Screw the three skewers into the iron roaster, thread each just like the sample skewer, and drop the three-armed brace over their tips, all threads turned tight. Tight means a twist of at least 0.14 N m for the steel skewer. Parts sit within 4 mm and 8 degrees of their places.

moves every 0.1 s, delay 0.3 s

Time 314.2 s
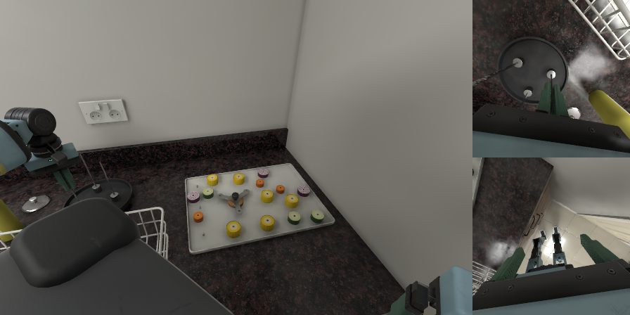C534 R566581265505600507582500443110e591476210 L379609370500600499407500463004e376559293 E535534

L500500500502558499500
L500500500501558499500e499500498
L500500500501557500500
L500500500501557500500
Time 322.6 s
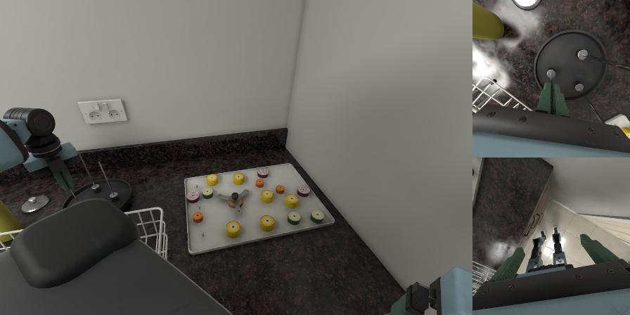C534 R566581265505600507582500443110e591476209 L379609370500600500587500549005e375557292 E535534

hold
hold
L500500500501500499534
hold
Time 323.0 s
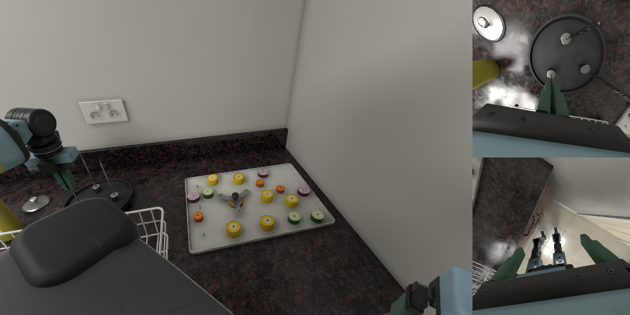C534 R566581265505600507582500443110e591476210 L379609370500600500598500521004e375557292 E535534

hold
L500500500500499500500
L500500500501498500500
L500500501507488502500
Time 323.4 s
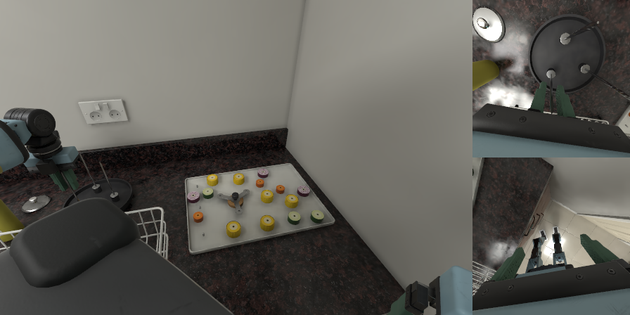C534 R566581265505600507582500443110e591476210 L379609370500600501598499521038e375557292 E535534

L500499500513477505500e494510479
L500499499517470508500
L501501499518467510500
L501504500514473509500
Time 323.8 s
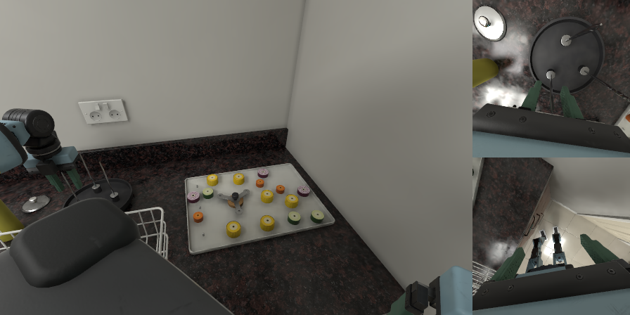C534 R566581265505600507582500443110e591476209 L379609370496599510593500538038e374559287 E535534

L500509501508482506500
L499523501503491503500e500505500
L500536500e501506501
L501540500e501504502
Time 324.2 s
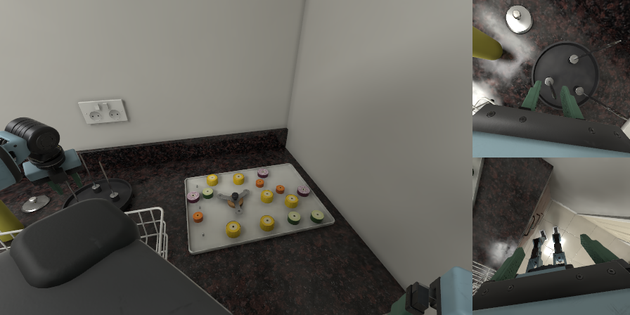C534 R566581265505600507582500443110e591476210 L379610370477594525573499569038e372560281 E535534

L500538500e501503504
L501529500
L501520500
L500509500
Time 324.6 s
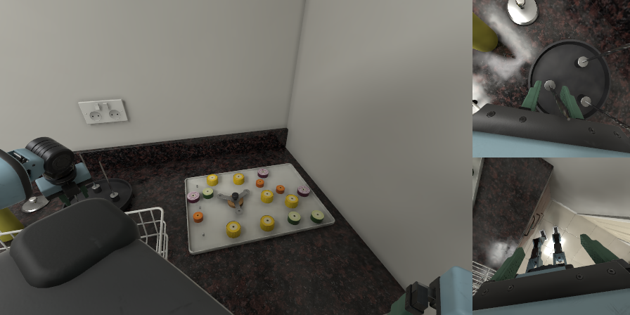C534 R566581265505600507582500443110e591476209 L379625370474593525569500572038e373562282 E535534

hold
hold
hold
hold
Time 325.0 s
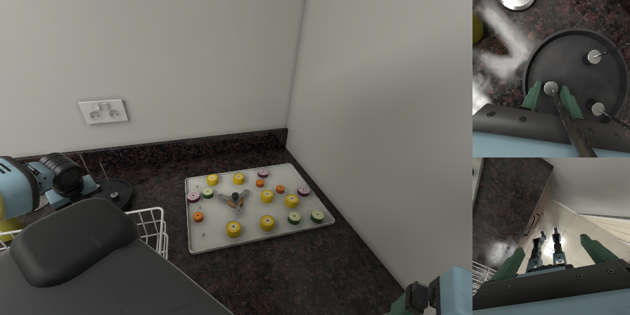C534 R566581265505600507582500443110e591476210 L379632370474593525570500572038e373562284 E535534

hold
hold
L499500499
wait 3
L499500499500500500462
L498500498
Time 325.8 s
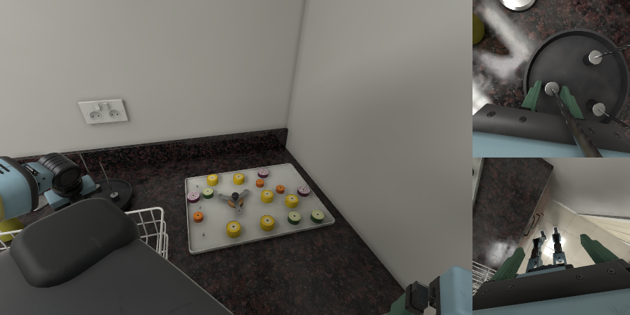C534 R566581265505600507582500443110e591476210 L379632370474593525570500572038e373562283 E535534

L498500498
hold
hold
hold
hold
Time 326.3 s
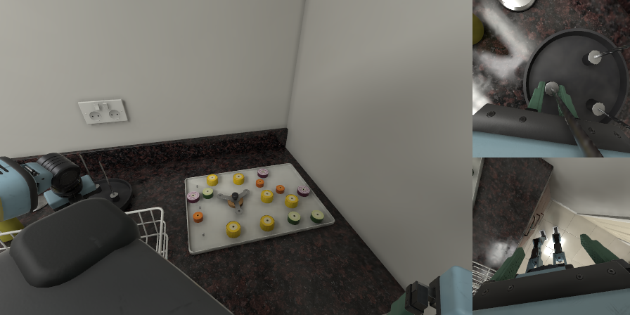C534 R566581265505600507582500443110e591476210 L378632370475593526570499572025e373562283 E535534

L498500497500505500500
L498500497500512500500
L498500497500514500500
L498500497500514501500e498502490
L497500497500514501500
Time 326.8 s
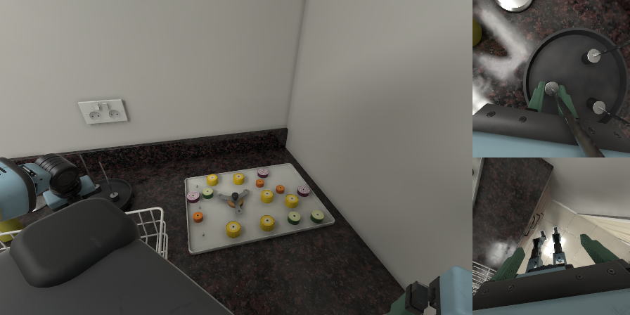C534 R566581265505600507582500443110e591476209 L378632370477593528576499565025e372562281 E535534

L497500497500515500500
L497500497500515500500
L497500497500514501500
L497500497499508501500
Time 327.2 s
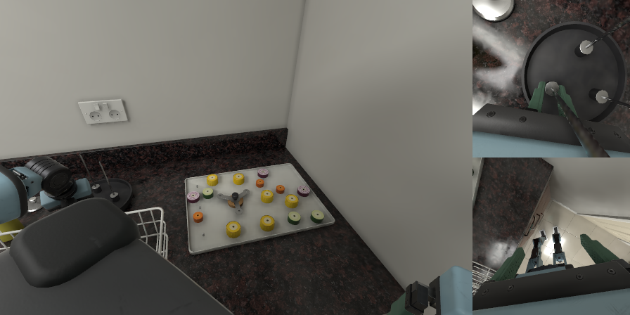C534 R566581265505600507582500443110e591476209 L378632370484593533588499548025e372562278 E535534

hold
hold
hold
hold
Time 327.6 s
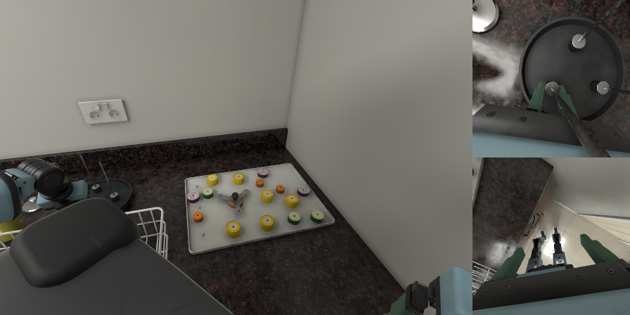C534 R566581265505600507582500443110e591476209 L378632370488593534593499536024e371561277 E535534

R499495498501500499500 L500500499500500500500
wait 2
R500500500 L499500499
R500494499501500500500 L500500500
R499494499
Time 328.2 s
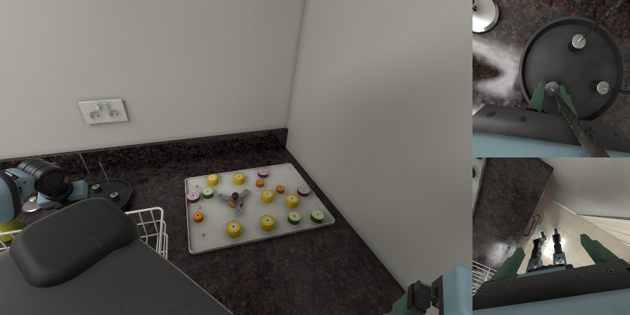C534 R566580265506600508582500443110e590475208 L379632370488593534593499536024e372561277 E535534

hold
hold
L500500500500500500533
hold
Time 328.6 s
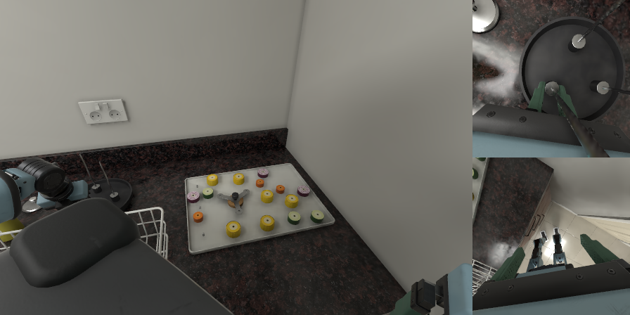C534 R566578265506599509582500443110e590475207 L379632370488593534593499536024e372561278 E535534

hold
hold
hold
hold
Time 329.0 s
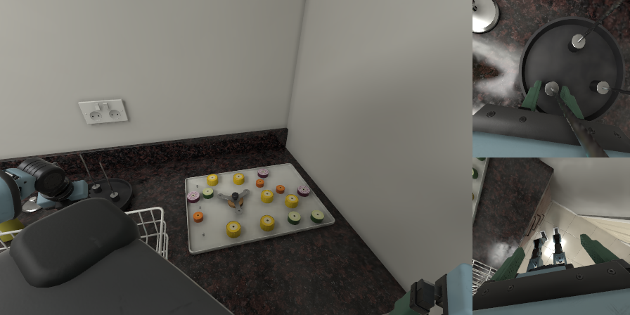C534 R566578265506599509582500443110e590475207 L379632370488593534593499536057e372561277 E535534

L500496500
L499482499500501500500
L498470497
L498459497499500501500e498496492
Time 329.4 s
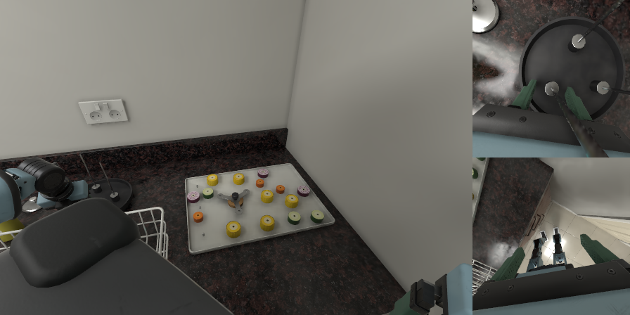C534 R566578265506599509582500443110e590475207 L378630370488593534593499536057e372561277 E535534

L498451499e499497495
L499447500e499495498
L500447500e499493501
L500447500e500493504
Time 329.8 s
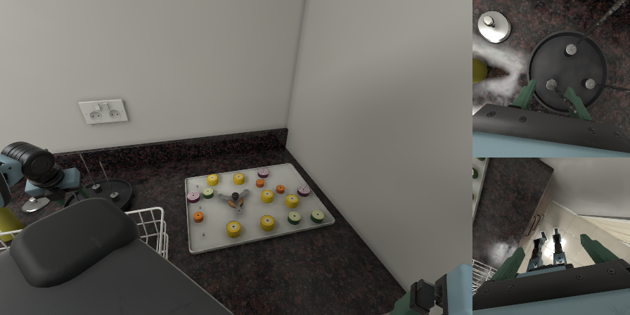C534 R566578265506599509582500443110e590475207 L378611369487593534593500536057e371559274 E535534

L501449501e500493508
L506457503e501494512
L514468506500499500500
L528487511500497500500
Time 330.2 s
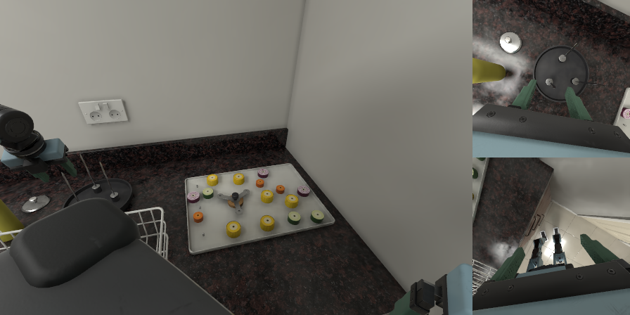C534 R566578265506599509582500443110e590475207 L378591369488593534593499536057e371556276 E535534

L539502515500496500500
L545510518500496500500
L547513519500496500500
L548514518500496500500
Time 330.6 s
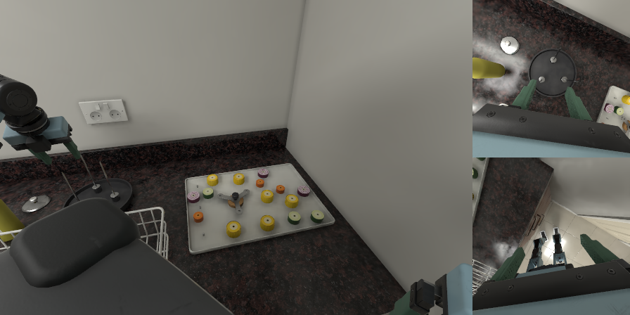C534 R566578265506599509582500443110e590475207 L392584374486593534592499540057e372553284 E535534

L548514518500496500500
L547515518500496500500
L546516518500496500500
L547517518500496500500
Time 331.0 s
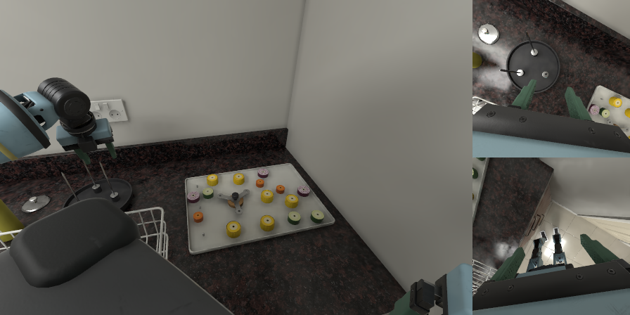C534 R566578265506599509582500443110e590475207 L413590383484593533589499546057e378550299 E535534

L547517518500496500500
L546517518500496499500
L546518518500496499500
L546518518500496500500e536499533
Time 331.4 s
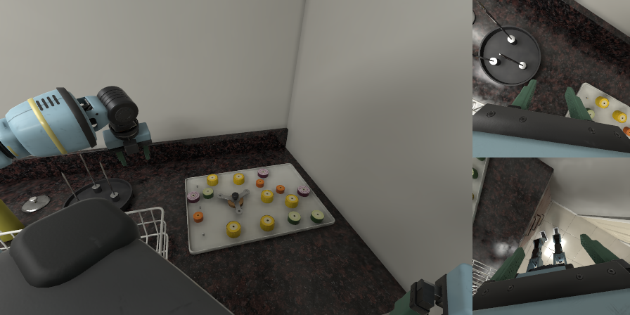C534 R566578265506599509582500443110e590475207 L433598390482593531586500551057e388549315 E535534

L547519518500496500500
L547517519500496500500
L546519518500496500500
L546518518501496500500
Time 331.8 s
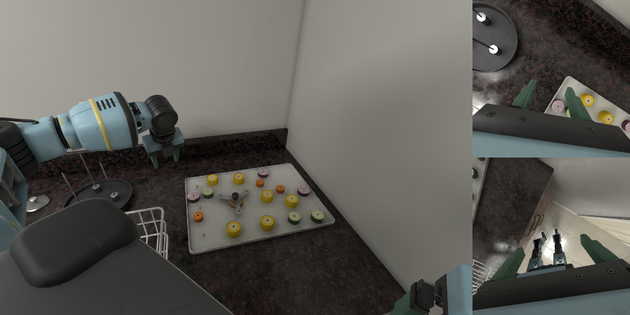C534 R566578265506599509582500443110e590475207 L451604397480593530583499556057e404549330 E535534

L545519517501496500500
L539523515500496500500
L530527511500497499500e536509511
L517524506
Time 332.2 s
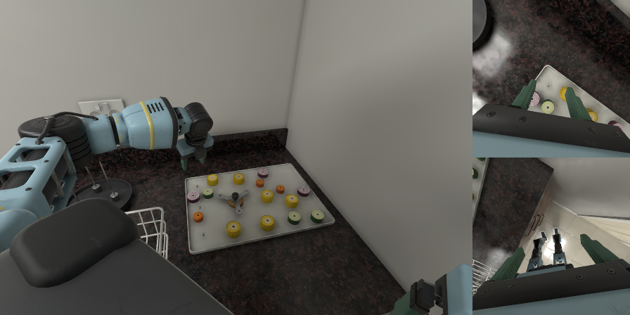C534 R566578265506599509582500443110e590475207 L474614406478593529579500562057e424552341 E535534

L506517503
L500509501
hold
hold
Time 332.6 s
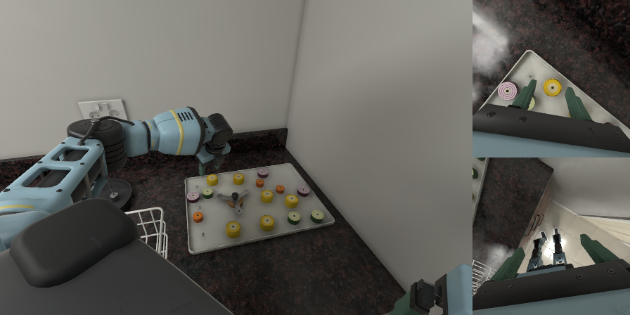C534 R566578265506599509582500443110e590475207 L480623409478593528577499564057e435556343 E535534

hold
hold
L500501500
L503506500
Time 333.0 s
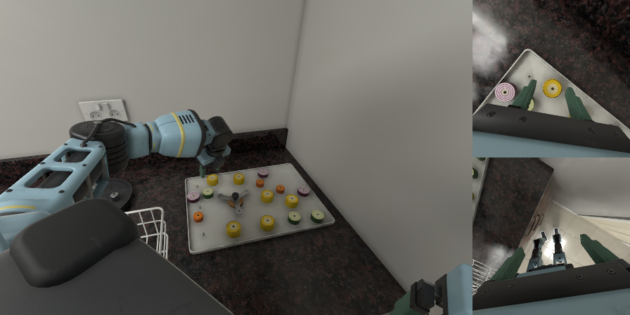C534 R566578265506599509582500443110e590475207 L480623408478593528577499563057e435556343 E535534

L506513499500500501500
L506518500
L502521500
L500517500
L500511500
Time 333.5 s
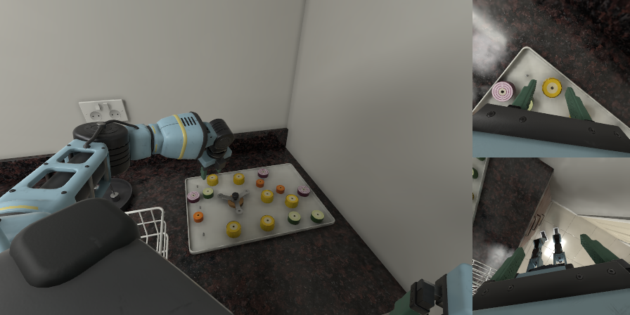C534 R566578265506599509582500443110e591475207 L482627408477593528577500563057e437559344 E535534

L500505500
hold
hold
hold
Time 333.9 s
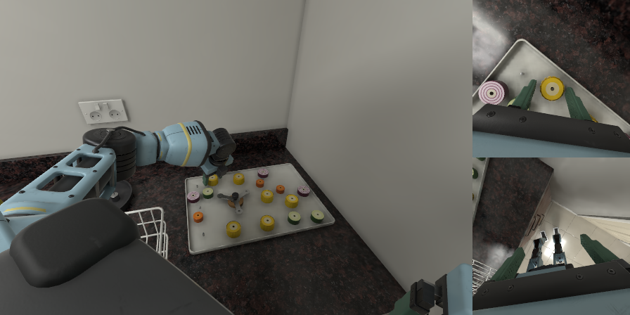C534 R566578265506599509582500443110e590475207 L482634408477593528577500563057e439561344 E535534

hold
L500500500500500500460
L500500500500500500460
L500500500500500500460
L500500500500500500490
L499493500500500500490
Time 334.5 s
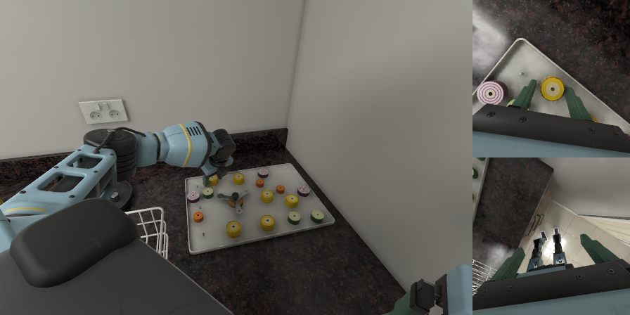C534 R566578265506599509582500443110e590475207 L482634408477593528577500563044e438561344 E535534

L499479500500499500490
L493469499500498500490
L484467497500496500500
L471471495500493500500
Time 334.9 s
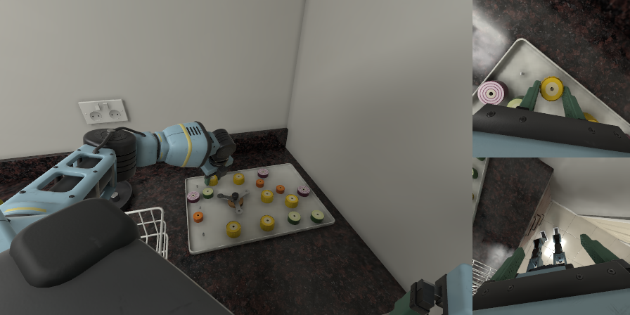C534 R566578265506599509582500443110e590475207 L482632408477593528577500563042e437559344 E535534

L460476494499490500500e469486492
L453480493499488500500e466487489
L452481492500488500500
L452479492500488500500
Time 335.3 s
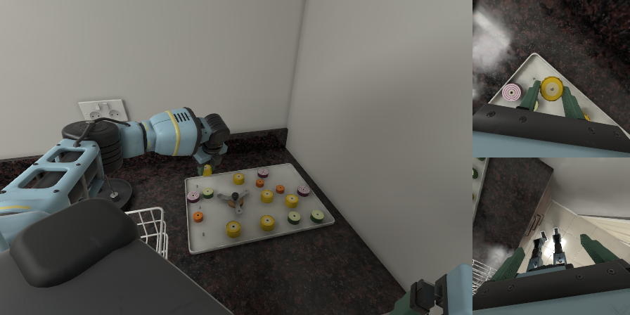C534 R566578265506599509582500443110e590475207 L470617406475593526570499571042e426553341 E535534

L452480492500488500500
L452480492500488500500
L452481492499488500500
L452480493499488500500
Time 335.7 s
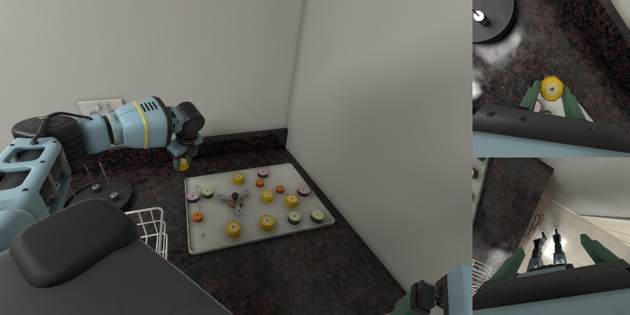C534 R566578265506599509582500443110e590475207 L451609403471593522558499581042e412550335 E535534

L452480493500488501500
L452480493500488501500
L453480493500488500500
L452480492500489500500
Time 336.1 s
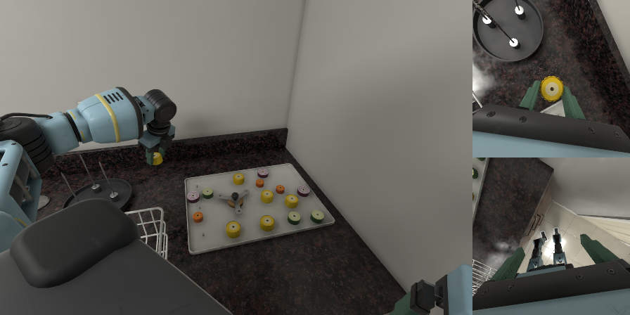C534 R566578265506599509582500443110e590475207 L427599399468593515540499592042e401549327 E535534

L452480492500489501500
L453481493500488501500
L453481493500488500500
L457484493500489500500
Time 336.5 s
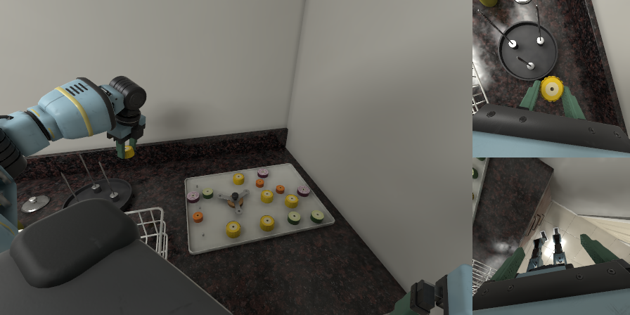C534 R566578265506599509582500443110e590475207 L409592396466594510526499597042e393548321 E535534

L464491494500491501500
L476500497500494501500
L488509499
L496511499
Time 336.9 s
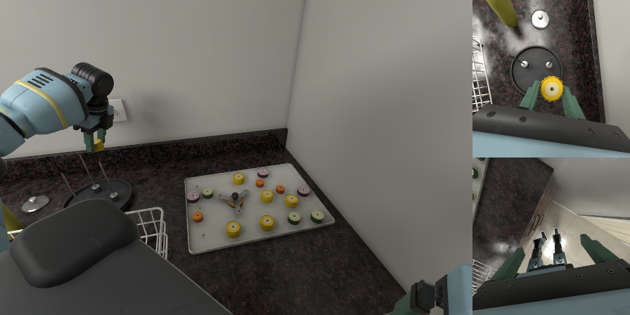C534 R566578265506599509582500443110e591475207 L389585393465594503509500600042e390548317 E535534

L499506500
hold
hold
hold
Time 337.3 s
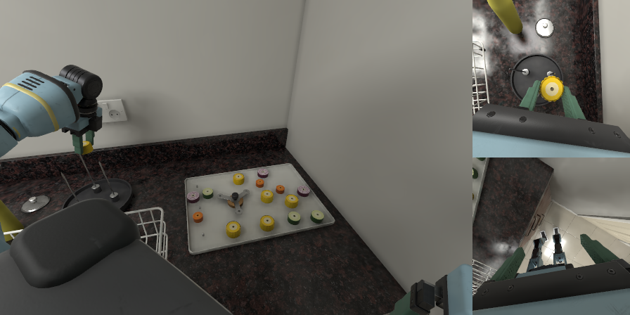C534 R566578265506599509582500443110e590475207 L384588392464593502505500600042e389548316 E535534

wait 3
L501500501
hold
L501500501
hold
hold
